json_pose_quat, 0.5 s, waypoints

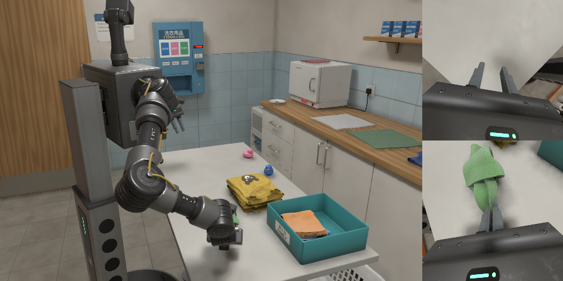R 174 -482 825, 52 54 -66, 72 -70 -1, 3. L 448 256 980, 13 -47 -87, -97 -26 -1, 35. Base. Camera -433 -1229 1533, 56 76 -34, 80 -60 -2
{"right": {"position": [0.174, -0.482, 0.825], "rotation": [0.166, -0.841, -0.352, -0.377], "gripper": 0.003}, "left": {"position": [0.448, 0.256, 0.980], "rotation": [0.151, 0.767, -0.590, 0.201], "gripper": 0.035}, "base": [0.000, 0.000, 0.000]}

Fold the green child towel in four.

{"right": {"position": [0.170, -0.498, 0.852], "rotation": [0.214, -0.869, -0.319, -0.313], "gripper": 0.000}}
